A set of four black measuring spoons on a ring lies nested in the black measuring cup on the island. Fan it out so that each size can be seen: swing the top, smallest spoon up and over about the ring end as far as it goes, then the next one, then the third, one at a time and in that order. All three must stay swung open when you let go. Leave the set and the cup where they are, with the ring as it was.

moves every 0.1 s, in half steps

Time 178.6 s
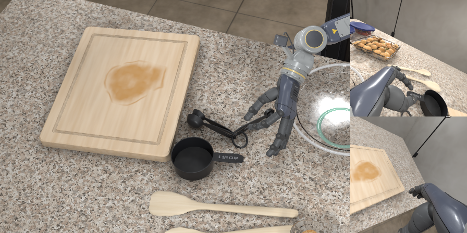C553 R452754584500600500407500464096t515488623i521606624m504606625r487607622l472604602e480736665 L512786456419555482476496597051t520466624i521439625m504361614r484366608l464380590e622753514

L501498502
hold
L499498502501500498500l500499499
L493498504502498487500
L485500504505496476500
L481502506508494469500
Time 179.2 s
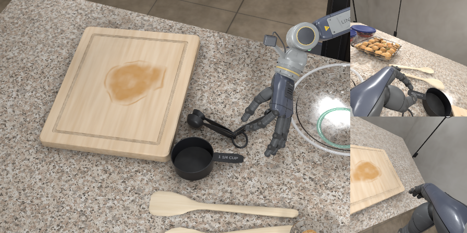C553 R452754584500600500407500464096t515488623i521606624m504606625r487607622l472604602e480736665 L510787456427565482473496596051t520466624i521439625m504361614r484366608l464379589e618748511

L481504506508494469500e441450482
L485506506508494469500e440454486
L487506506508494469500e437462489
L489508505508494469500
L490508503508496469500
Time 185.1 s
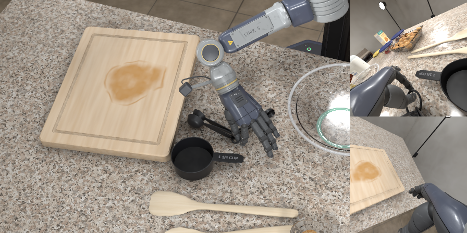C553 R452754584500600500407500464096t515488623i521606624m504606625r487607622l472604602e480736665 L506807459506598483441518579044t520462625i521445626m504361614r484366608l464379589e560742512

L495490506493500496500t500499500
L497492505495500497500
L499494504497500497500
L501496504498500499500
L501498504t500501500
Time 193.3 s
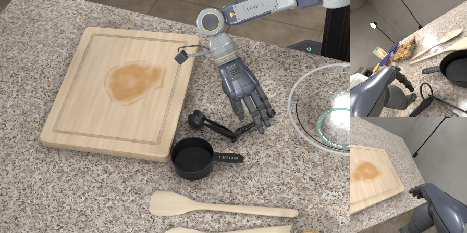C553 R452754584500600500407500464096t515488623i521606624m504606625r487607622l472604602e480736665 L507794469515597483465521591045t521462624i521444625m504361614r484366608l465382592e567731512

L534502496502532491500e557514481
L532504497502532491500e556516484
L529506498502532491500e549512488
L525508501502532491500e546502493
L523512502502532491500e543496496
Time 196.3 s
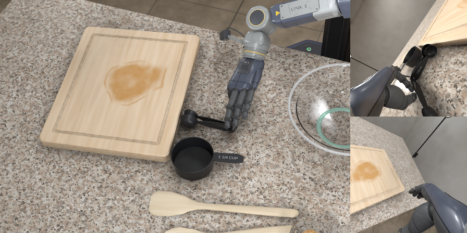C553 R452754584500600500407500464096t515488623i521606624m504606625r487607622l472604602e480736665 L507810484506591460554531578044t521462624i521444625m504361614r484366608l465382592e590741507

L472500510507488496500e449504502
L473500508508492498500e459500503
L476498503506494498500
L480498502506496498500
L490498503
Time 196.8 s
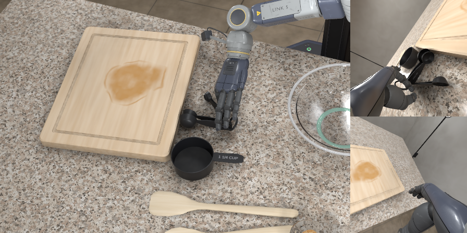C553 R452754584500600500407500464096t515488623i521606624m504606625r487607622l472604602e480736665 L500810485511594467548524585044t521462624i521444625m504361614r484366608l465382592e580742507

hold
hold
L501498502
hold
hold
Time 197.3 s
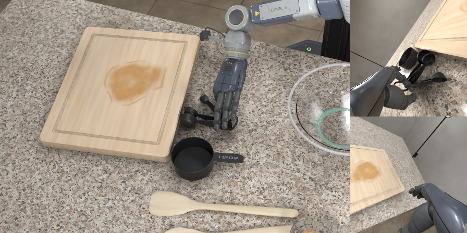C553 R452754584500600500407500464096t515488623i521606624m504606625r487607622l472604602e480736665 L500810485511594467548524585044t521462624i521444625m504361614r484366608l465382592e579742507

hold
hold
hold
hold
hold
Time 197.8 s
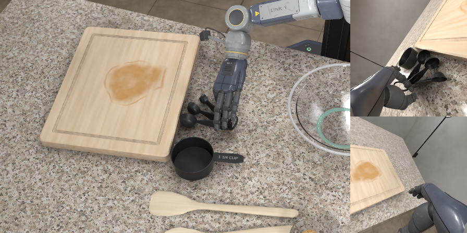C553 R452754584500600500407500464096t515488623i521606624m504606625r487607622l472604602e480736665 L500810485511594467548524585044t521462624i521444625m504361614r484366608l465382592e579742507

hold
L496498522498496501500
L491498540498492501500
L489498543498490501500
L490498536498490501500
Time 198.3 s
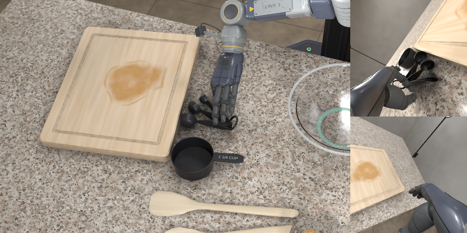C553 R452754584500600500407500464096t515488623i521606624m504606625r487607622l472604602e480736665 L498810490512594467544525586044t521462624i521444625m504361614r484366608l465382592e575743508

L492500529498490501500e467502508
L493500521498490501500
L491498511500490500500
L485498504504490499500
L479498498504490499500
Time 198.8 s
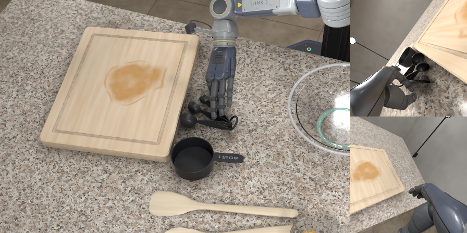C553 R452754584500600500407500464096t515488623i521606624m504606625r487607622l472604602e480736665 L495811496516594468535525590044t521462624i521444625m504361614r484366608l465382592e567745510

L476498496504492499500
L480498495
L484498496
L488498495
L488498495
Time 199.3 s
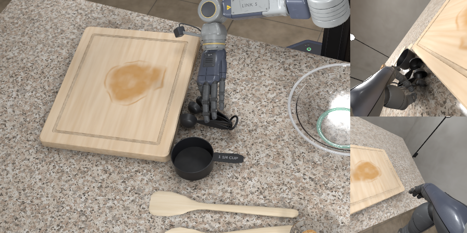C553 R452754584500600500407500464096t515488623i521606624m504606625r487607622l472604602e480736665 L490811494517594471532523592044t521462624i521444625m504361614r484366608l465382592e562746512

L493498498
L498498501
hold
hold
L501486504
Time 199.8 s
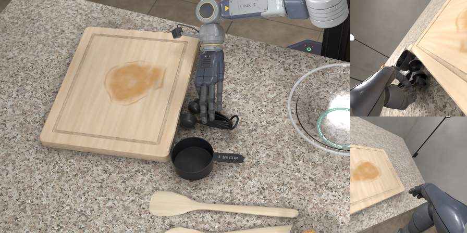C553 R452754584500600500407500464096t515488623i521606624m504606625r487607622l472604602e480736665 L488811493517594471532523592044t521462624i521444625m504361614r484366608l465382592e561746512

L501476504
L501474504e495482504
Re500500500 L502478501501498502500
L504482499506498513500
L508484491513498523500
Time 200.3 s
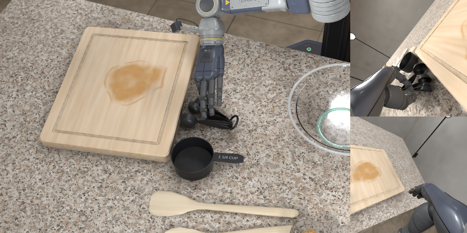C553 R452753584500600500407500464096t515488623i521606624m504606625r487607622l472604602e480736665 L488805493514595472530523593044t521462624i521444625m504361614r484366608l465382592e563742511

L513490486516498527500
L515488479515498529500
L516490475515498529500
L516492470515498529500
L517492464515498529500
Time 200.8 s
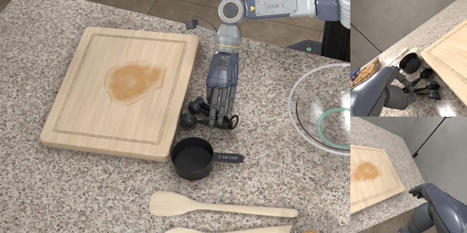C553 R452754584500600500407500464096t515488623i521606624m504606625r487607622l472604602e480736665 L491803487488598487523516596044t521462624i521444625m504361614r484366608l465382592e581746507

L519494459515498529500
L521498457515498529500
L521498457514498525500e557526502
L513498473509498516500e530510502
L504498493e504506501
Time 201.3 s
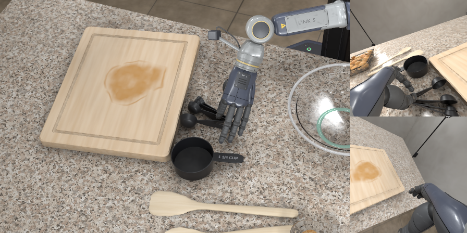C553 R452754584500600500407500464096t515488623i521606624m504606625r487607622l472604602e480736665 L495803477466594499519508598044t521462624i521444625m504361614r484366608l465382592e596752507

Le500502500
hold
hold
Lt494509500i500492500m500509505r501508505l502503503
Lt495521500m499517509r503516510l504505504
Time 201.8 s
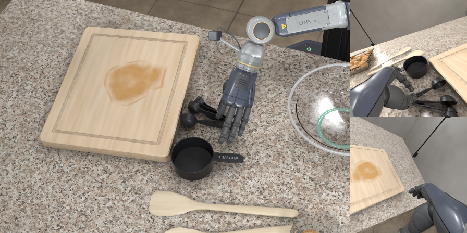C553 R452754584500600500407500464096t515488623i521606624m504606625r487607622l472604602e480736665 L494803477465594499519508598046t519464624i521443625m504363615r484368609l466383592e597752507

Lt496524500i500493500m499517509r502516509l502505505
Lt499520500m499518507r501517508l501505504
Lm499518506r501515505l501505504
Lm499518505r501512503l501506504
Lm500518503r501509501l501505504
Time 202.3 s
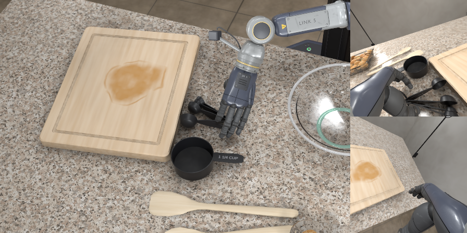C553 R452754584500600500407500464096t515488623i521606624m504606625r487607622l472604602e480736665 L494803477465594499519508598062t515490625i521436625m503390627r487393621l469391599e597752507

Lm500518502r500507500l501505503
Lm501518500r500506500l502505503
Lm501518499r500504500l502506503
Lm501518498l502505503
Lm500517497l501506503
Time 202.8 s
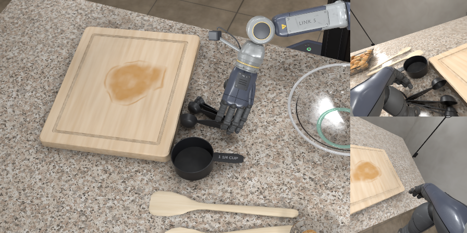C553 R452754584500600500407500464096t515488623i521606624m504606625r487607622l472604602e480736665 L494803477465594499519508598047t516491625i521436625m504423628r488403622l471400605e597752507

Lm500503500l500501501
L501510502m500503499l500501500
L499522502499500498500m500503499l500501500
L497526503m500503499l500501500
L497522503m500503499l500501500
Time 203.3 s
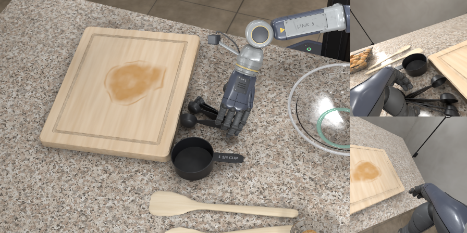C553 R452754584500600500407500464096t515488623i521606624m504606625r487607622l472604602e480736665 L494807477466594499519508598042t516491625i521436625m504432626r488403622l472404606e595754507

L499518502m500503499
L501514502
L500510500l500501500
L500508500
L501504502
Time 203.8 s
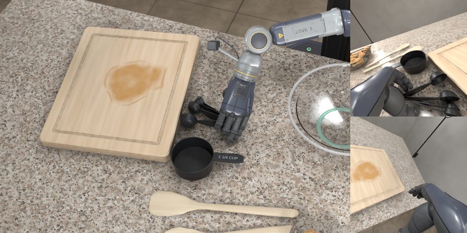C553 R452754584500600500407500464096t515488623i521606624m504606625r487607622l472604602e480736665 L493811476466594498519508598040t516491625i521436625m504435625r488403622l472405606e595757507

Ll501501500
hold
hold
Lt498495500i501501500m500501500r500503500l500501501
Lt497495500
Lt497495500m500501500r500503500
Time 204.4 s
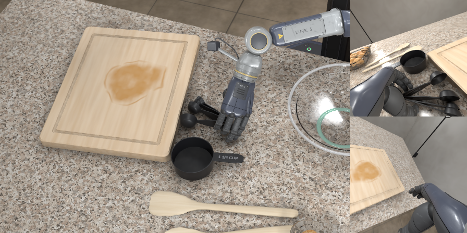C553 R452754584500600500407500464096t515488623i521606624m504606625r487607622l472604602e480736665 L493811476466594498519508598036t513487625i522437625m504436625r488406622l473407607e595757507

Lt498495500i500501500m500501500r500503500
Lt499495500m500501500l500501500
Lt499495500i500501500m500501500r500503500
Lt500495500i500501500m500501500r500503500
Lt500496500m500501500r500503500l500501500
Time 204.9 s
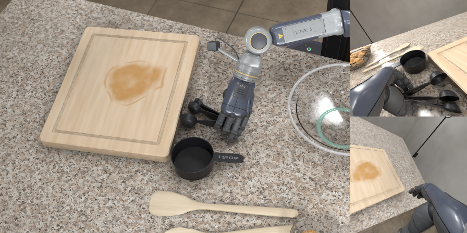C553 R452754584500600500407500464096t515488623i521606624m504606625r487607622l472604602e480736665 L493811476466594498519508598027t512480625i522438625m504437625r488410622l473408607e595757507

Lt501496500i500501500m500501500r500503500
Lt501496500m500501500r500503500
Lt501496500i500501500m500501500l501501500
Lt501496500m500501500
Lt500496500i500501500m500501500
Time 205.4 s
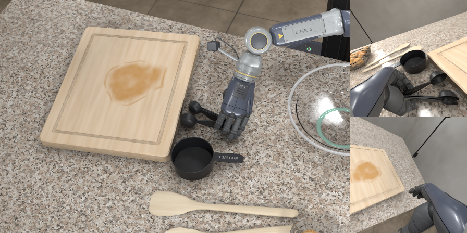C553 R452754584500600500407500464096t515488623i521606624m504606625r487607622l472604602e480736665 L493811476466594498519508598021t513475625i522439625m504438625r488413622l473410607e595757507

Lt500496500m500501500l500501500
Lt500496500i500501500m500501500
Lt501496500m500501500
Lt501496500i500501500m500501500l500501500
Lt501496499m500501500
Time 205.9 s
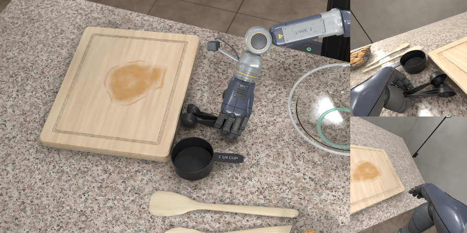C553 R452754584500600500407500464096t515488623i521606624m504606625r487607622l472604602e480736665 L493811476466594498519508598013t514469625i522440625m504440625r488414622l473411607e595757507

Lt501496499i500501500m500501500
Lt501496499m500501500l500501500
Li499501500m500502500
Lt500497500
Lm500501500l500501500
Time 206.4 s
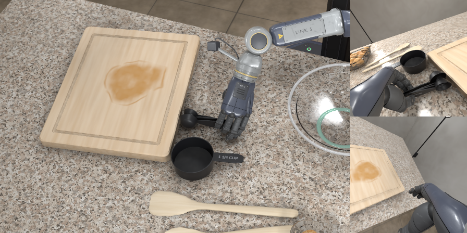C553 R452754584500600500407500464096t515488623i521606624m504606625r487607622l472604602e480736665 L493811476466594498519508598009t514465624i521441626m504441626r488414622l473413607e595757507

Li500501500m500501499
Lt501496499m500502499
hold
Lt501496499l501501500
Lt501496499
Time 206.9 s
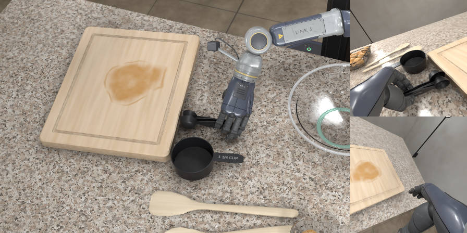C553 R452754584500600500407500464096t515488623i521606624m504606625r487607622l472604602e480736665 L493811476466594498519508598008t515464624i521441626m504441625r488414622l474414607e595757507

hold
hold
hold
hold
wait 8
L503494503
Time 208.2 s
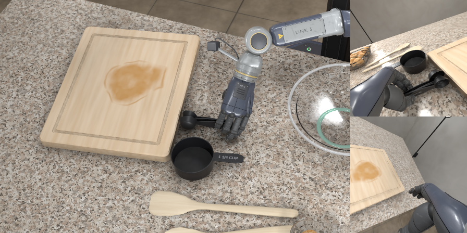C553 R452754584500600500407500464096t515488623i521606624m504606625r487607622l472604602e480736665 L493811476466594499519508598008t515464624i521440626m504441625r488414622l474414607e595757507

L505488503
L504482501e499484498
L502476501501500498500
L499466498509496495500
L494456495517492493500
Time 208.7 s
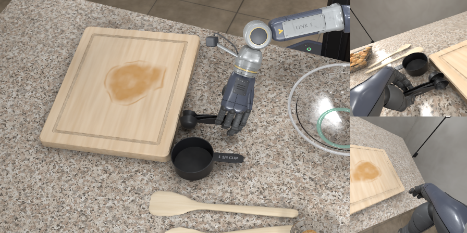C553 R452754584500600500407500464096t515488623i521606624m504606625r487607622l472604602e480736665 L494805476468595502517503599008t515464624i521440626m504442625r488414622l474414607e594753507

L491452496521492492500
L489454497521490492500
L491462496521488494500
Re500500500 L493474498522486496500e465482502
L494480495522486498500
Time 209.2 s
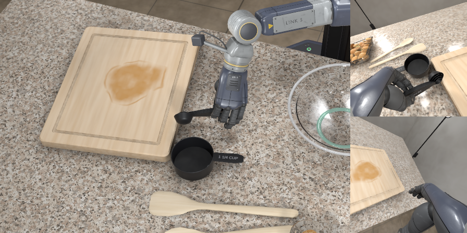C553 R452754584500600500407500464096t515488623i521606624m504606625r487607622l472604602e480736665 L491795475473594519505482598008t515464624i521440626m504442625r488414622l474414607e586747506

L494480495522486498500
L496482495522486496500
L496484495522486496500
L496486495522484496500
L496486495522484498500
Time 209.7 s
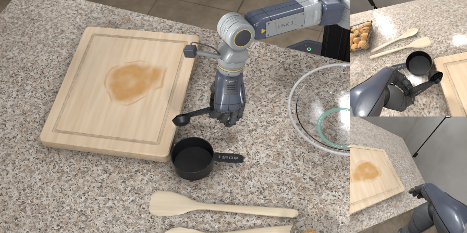C553 R452754584500600500407500464096t515488623i521606624m504606625r487607622l472604602e480736665 L489791473472589535491461592008t515464624i521440626m504442625r488414622l474414607e577745507

L496488495522486498500
L496488493520486496500
L498490492520486496500
L498492494522486498500
L498494494522486498500
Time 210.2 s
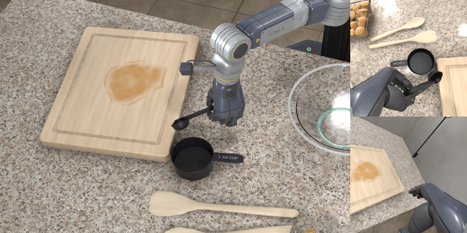C553 R452754584500600500407500464096t515488623i521606624m504606625r487607622l472604602e480736665 L488789471468581549478443579008t515464624i521440626m504442625r488414622l474414607e566744510

L498494494522486496500
L501496496520486496500
L502498501514488498500
hold
L505498503502498499500
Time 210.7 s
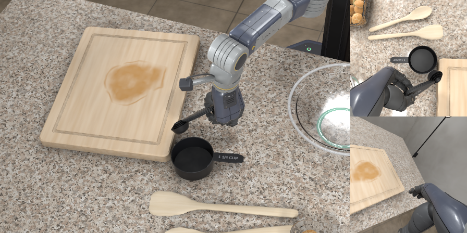C553 R452754584500600500407500464096t515488623i521606624m504606625r487607622l472604602e480736665 L487788470465575557470434569008t515464624i521440626m504442625r488414622l474414607e553741517

hold
L504498505
hold
hold
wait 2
L505500503506490505500
